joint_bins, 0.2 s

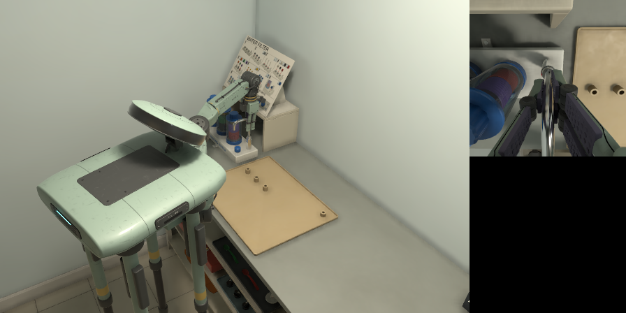R joints -52 112 89 51 -106 -105 -165, 805 268 173, 0 1 -100, -27 -96 -1, 9. Torso joints 609. Base. Camera -529 -934 1243, 59 57 -57, 70 -72 0

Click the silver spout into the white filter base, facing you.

129 130 127 125 128 125 129 0 128 128 128 128
